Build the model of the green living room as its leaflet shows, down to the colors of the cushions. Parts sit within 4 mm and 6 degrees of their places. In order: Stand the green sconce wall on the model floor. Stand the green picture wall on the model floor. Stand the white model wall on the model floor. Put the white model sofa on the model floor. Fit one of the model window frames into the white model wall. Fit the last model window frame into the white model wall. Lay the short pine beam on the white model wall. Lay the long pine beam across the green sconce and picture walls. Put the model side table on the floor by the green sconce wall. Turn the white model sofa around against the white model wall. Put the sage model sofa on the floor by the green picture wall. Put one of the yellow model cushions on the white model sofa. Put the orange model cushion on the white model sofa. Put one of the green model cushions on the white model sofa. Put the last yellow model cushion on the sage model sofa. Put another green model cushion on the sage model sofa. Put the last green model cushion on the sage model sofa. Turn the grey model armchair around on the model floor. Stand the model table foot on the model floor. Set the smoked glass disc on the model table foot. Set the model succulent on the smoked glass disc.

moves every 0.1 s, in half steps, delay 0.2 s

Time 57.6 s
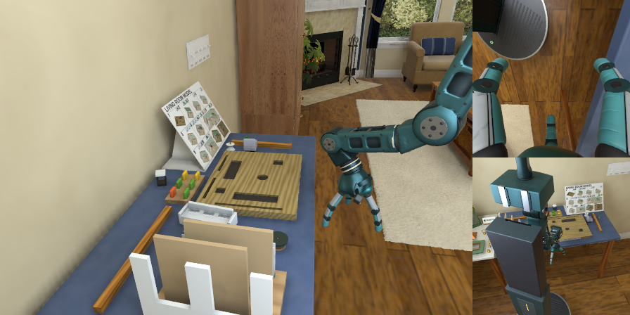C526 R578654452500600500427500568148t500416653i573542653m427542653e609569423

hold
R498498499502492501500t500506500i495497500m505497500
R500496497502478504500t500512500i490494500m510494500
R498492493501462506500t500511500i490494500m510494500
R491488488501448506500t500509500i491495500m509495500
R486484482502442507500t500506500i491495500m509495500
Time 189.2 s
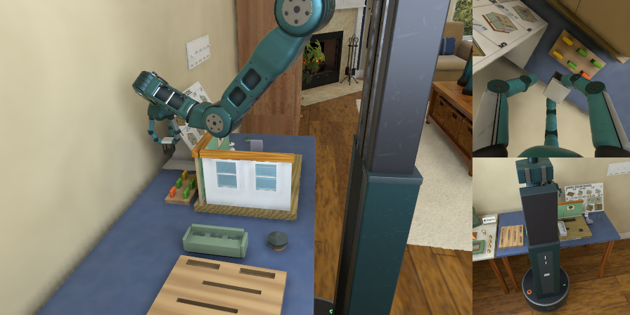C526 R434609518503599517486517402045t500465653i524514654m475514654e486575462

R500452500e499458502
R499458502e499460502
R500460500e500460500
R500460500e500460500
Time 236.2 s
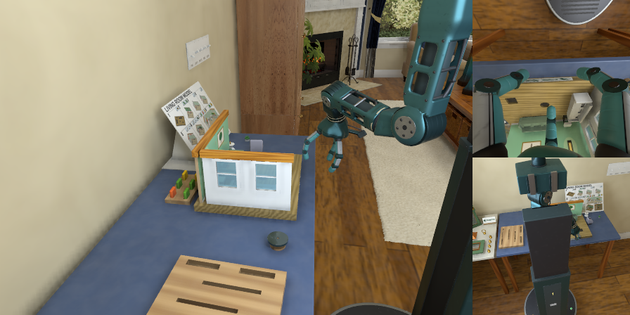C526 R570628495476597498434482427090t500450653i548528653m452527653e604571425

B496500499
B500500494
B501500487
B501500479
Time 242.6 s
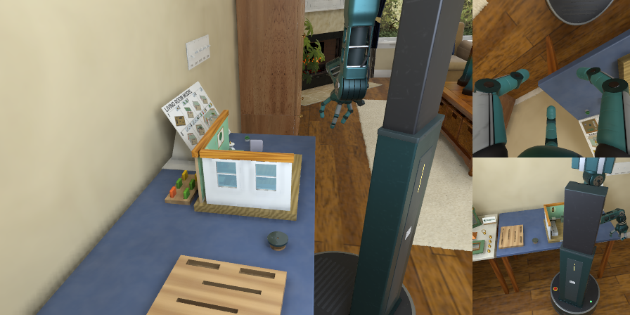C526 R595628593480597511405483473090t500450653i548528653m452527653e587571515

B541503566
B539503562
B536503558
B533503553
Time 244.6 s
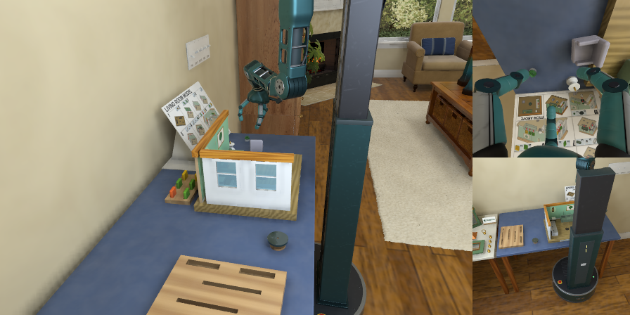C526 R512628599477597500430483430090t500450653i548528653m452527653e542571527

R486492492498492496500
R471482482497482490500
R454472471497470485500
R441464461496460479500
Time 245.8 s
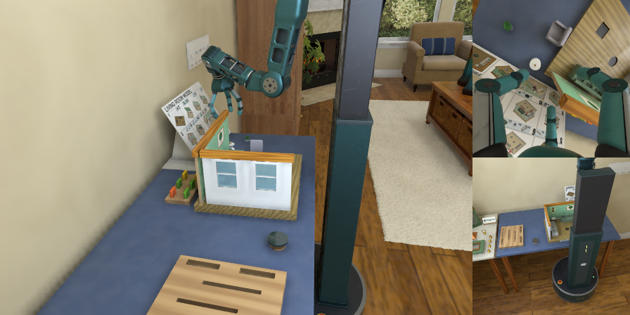C526 R483606572522597492498493400090t500450653i548528653m452527653e525569533

R438480408493442479500
R433492404492442481500
R431506403492442484500
R433520404493444487500
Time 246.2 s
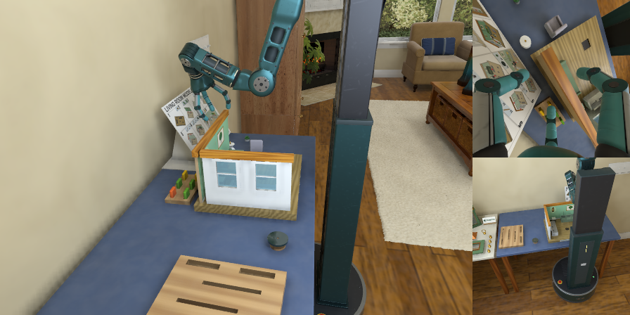C526 R472600555538592502535487407090t500450653i548528653m452527653e517567529

R435536411490446490500
R436552419489450491500
R438570431487452495500
R439586442481452498500
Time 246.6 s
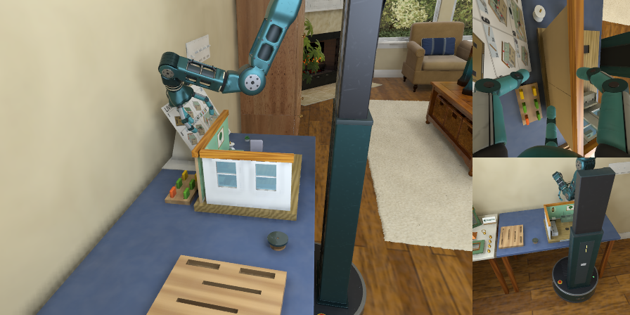C526 R457604535545588516569477431090t500450653i548528653m452527653e507563521

R444596461475458503500
R454598481468468505500
R469592501463482512500
R482582514459494516500
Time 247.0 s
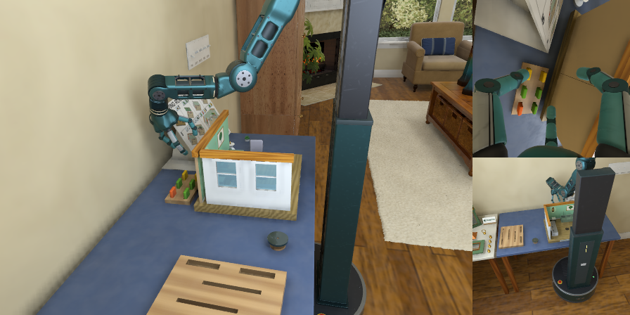C526 R444621522542588521587467463090t500450653i548528653m452527653e499559517

R495560516465502516500
R503536512473506515500
R505520507
R502508504495502503500
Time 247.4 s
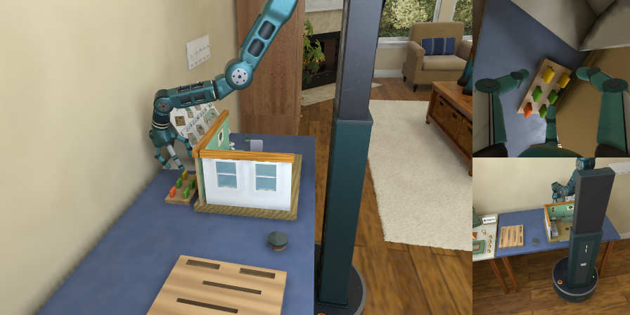C526 R439639523533594498592467479090t500450653i548528653m452527653e500560524

hold
hold
R500500500
hold
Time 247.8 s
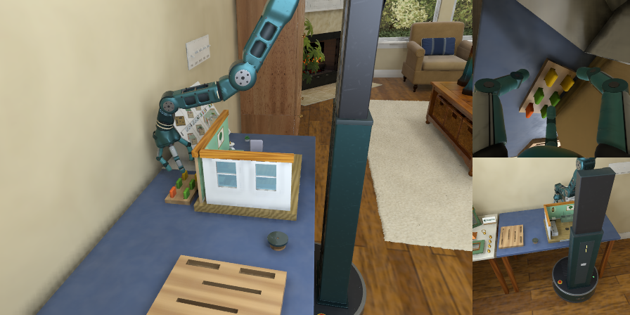C526 R439640523531595493593469480090t500450653i548528653m452527653e501560525

Rt500513501i489494500m510494500
Rt500509502
Rt500509502i490494500m510494500
Rt500510501i491495500m509495500
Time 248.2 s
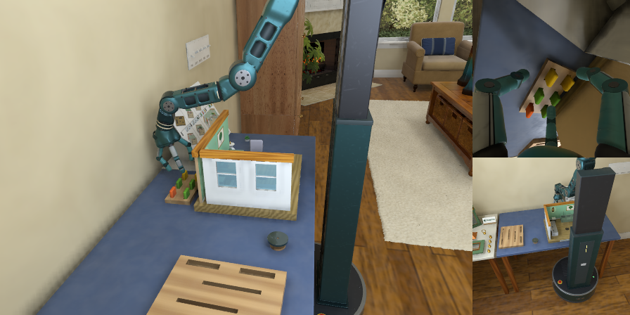C526 R439640523530595493593469480086t500453653i546527653m454526653e501560525

Rt500512500i491495500m509495500
Rt500513499i492496500m508496500
Rt500513498
Rt500511498
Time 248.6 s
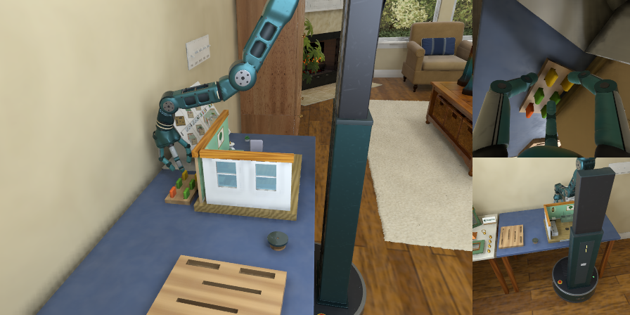C526 R439641523531595493593469480056t500467655i533519653m467519653e501560525

hold
hold
hold
R500514500
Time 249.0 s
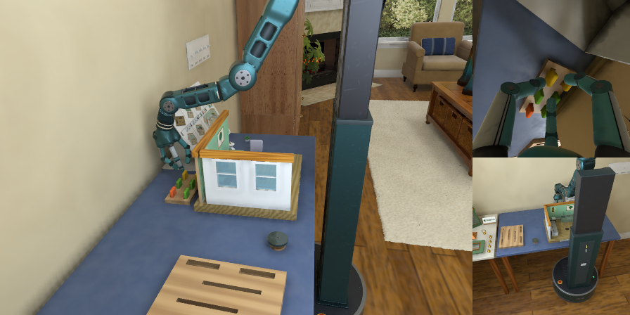C526 R439640523530595493593469480040t500482652i529517653m471517653e501560525

R501528498500500503500
R498532499
R500532500
R500524500500500500500
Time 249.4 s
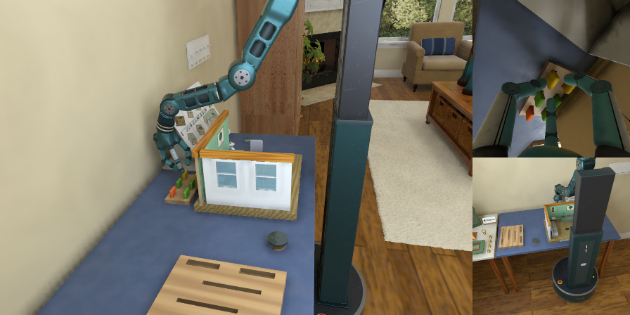C526 R440645523530595493593470479039t500482652i529517653m471517653e500559525

R500516500
hold
R500502500
hold
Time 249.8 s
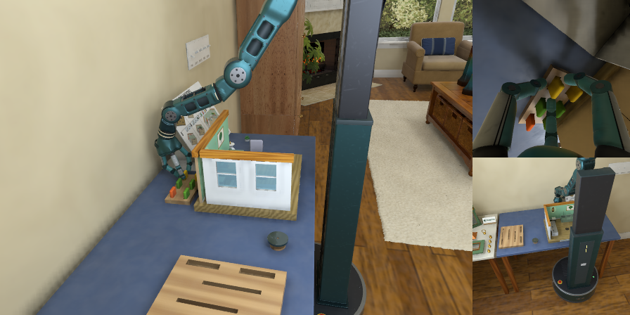C526 R439649523530595493593469480039t500482652i529517653m471517653e497558524

hold
Ri495497500m505497500
Ri497498501m503498501
Ri497498501m503498501
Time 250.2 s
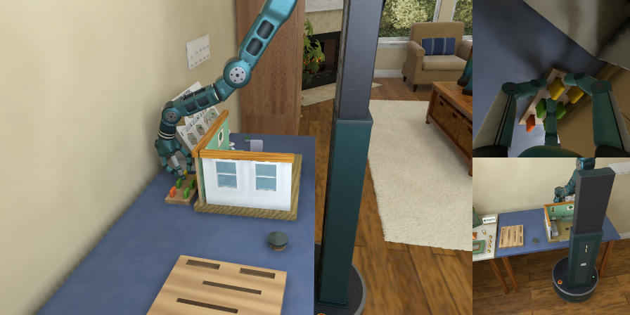C526 R439649523530595493593470480039t500482652i529517653m471517653e497558524

Ri497498501m503498501
Ri496498500m504498500
Ri496498500m504498500
Ri495497500m505497500
hold
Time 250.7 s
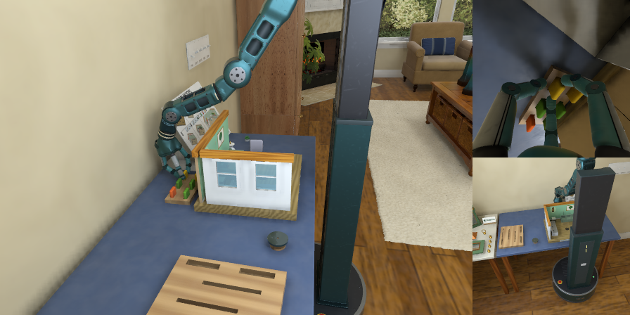C526 R439649523530595493593470480032t500482652i524514654m476514654e497558524

Ri495497499m505497499
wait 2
R500498500
R500494500
R500488500
R499484502
R500484500
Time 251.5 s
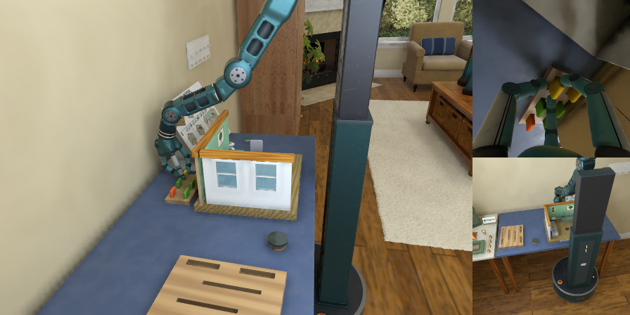C526 R439648523530595493593470480031t500482652i523514655m477514655e498558524

R500484500
hold
hold
R500500500
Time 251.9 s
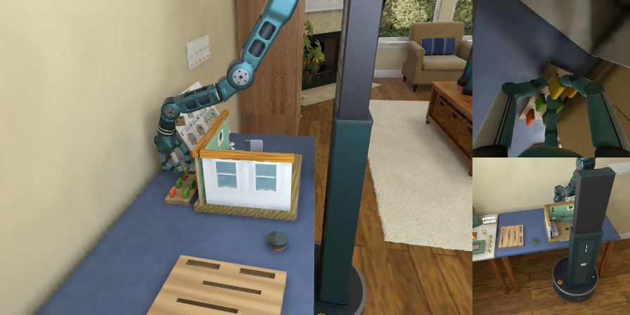C526 R439645523529595493593470479031t500482652i523514655m477514655e500559525

hold
R498496499
R498478493502498494500
R496458486506496489500
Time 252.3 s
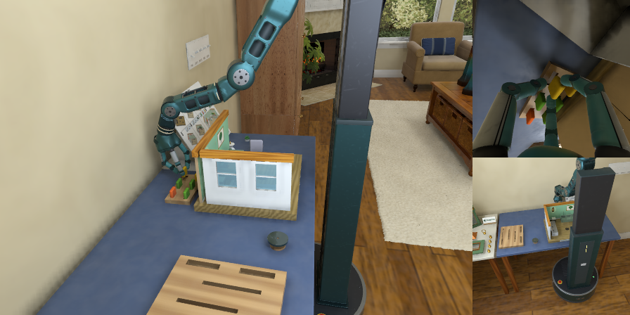C526 R439645523530595493593470479031t500482652i523514655m477514655e500559525

R497432472507498491500
R504414460506506492500
R515402461500518497500
R525396469495528503500
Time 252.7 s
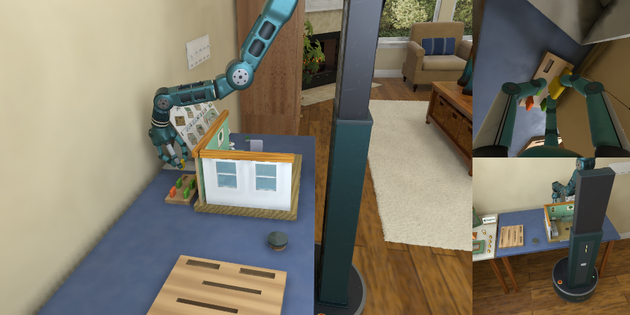C526 R439631517535593498591465478031t500482652i523514655m477514655e500559521

R537398478493536509500
R547400486489540511500
R555404488487542513500
R564408487488544516500
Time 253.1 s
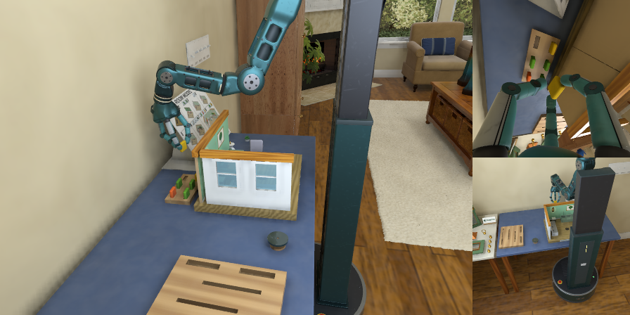C526 R446608511526595484585470457031t500482652i523514655m477514655e510564521

R574424484486546514500
R582444480486546514500
R597466477486546514500
R608484476486548514500
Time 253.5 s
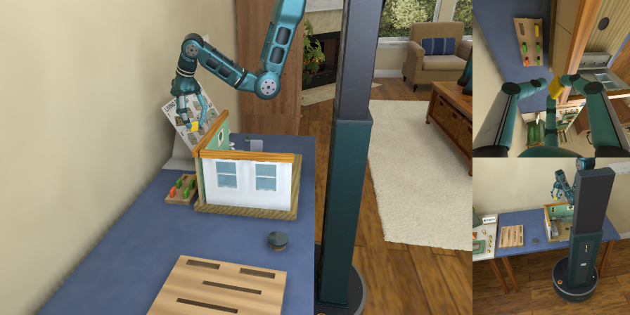C526 R461591508505595469570475433031t500482652i523514655m477514655e525569523

R604504475485546509500
R592524473486542502500
R572542470490540497500
R556558468491536493500
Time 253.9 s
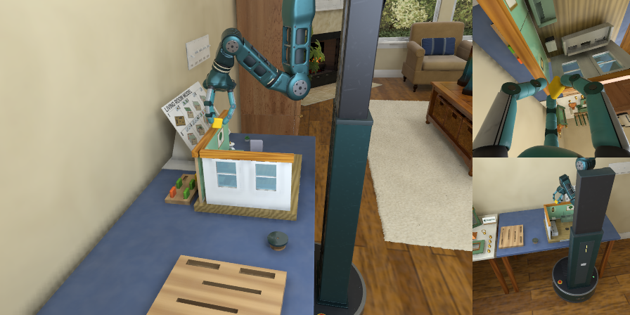C526 R481590502487592462549473417031t500482652i523514655m477514655e545571526

R544572466493534489500
R536582464497536488500
R527592463498536486500
R521598460497536488500
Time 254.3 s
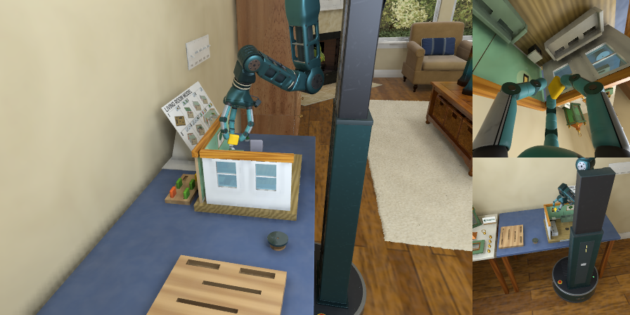C526 R493604495481590462522466409031t500482652i523514655m477514655e558569536

R512592461499534489500
R505582468500532490500
R499564476499526492500
R497544485499518494500
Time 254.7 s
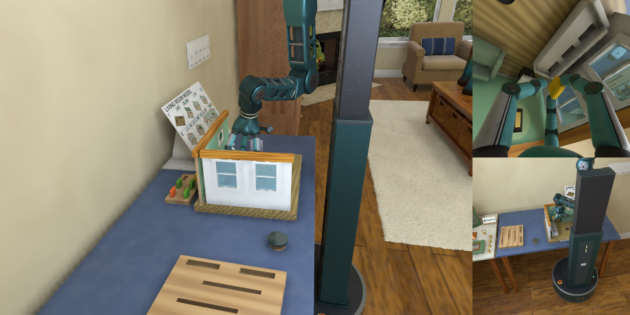C526 R496625487479592467494465406031t500482652i523514655m477514655e554569537

R496520492
hold
hold
hold
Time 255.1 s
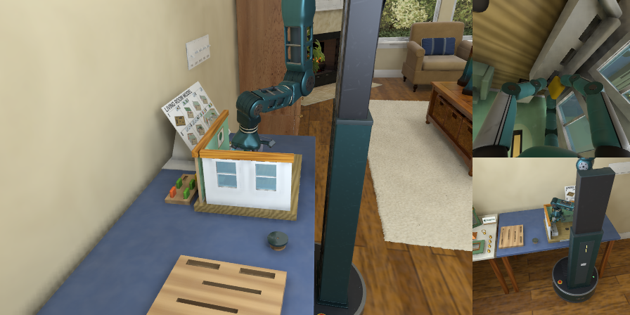C526 R496633484478593469483465408031t500482652i523514655m477514655e550570534

R500506500503500500500
R500514500
R501514498503500500500
R503510500
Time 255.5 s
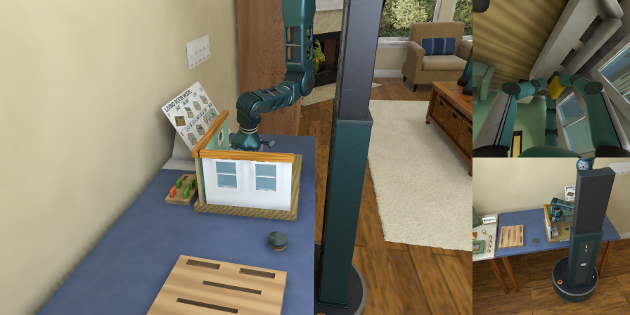C526 R496634484478593470483466407031t500482652i523514655m477514655e550570533

R503506500
R503506500500500497500
R503506500498500496500
R498506499499500494500
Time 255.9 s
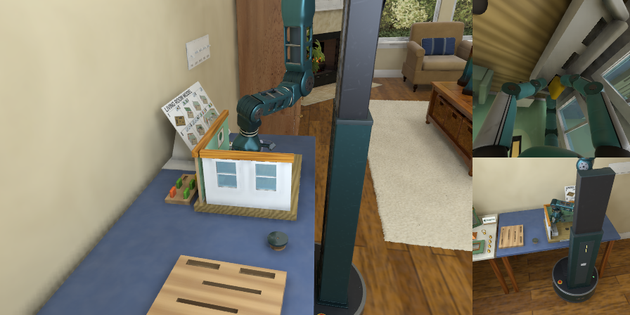C526 R496636484479593471483467407031t500482652i523513655m476514655e549570533

hold
hold
hold
Ri504502500m496502500
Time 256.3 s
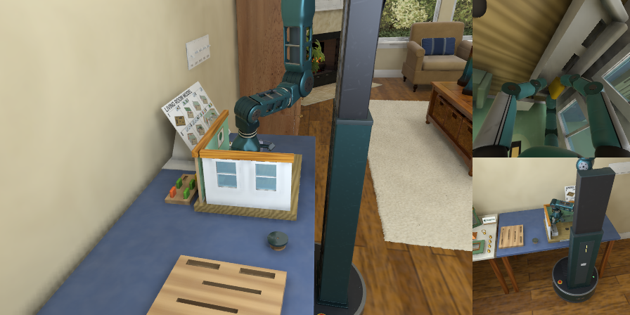C526 R496637484482594471482467407031t500482652i523513655m476514655e549571532

hold
Ri503502499m497502499
Ri504502500m497501500
Ri505503500m499500500
